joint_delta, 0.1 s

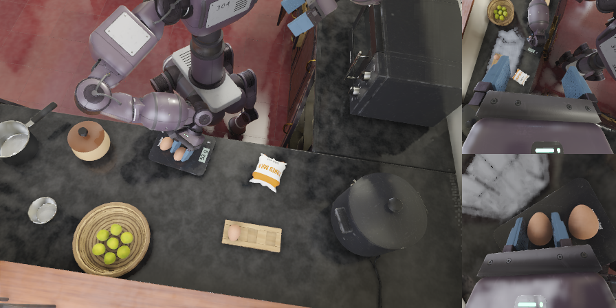R joints 53 79 -69 129 -141 104 142, 470 -411 52, 19 -66 -73, -96 -27 -1, 43. L joints 108 40 -41 89 -53 82 -42, 518 -70 556, -27 -70 -66, -83 52 -21, 94. Torso joints 209. Camera 953 -621 1157, -31 30 -90, 58 81 7

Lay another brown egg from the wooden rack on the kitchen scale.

R499499500499499499500497
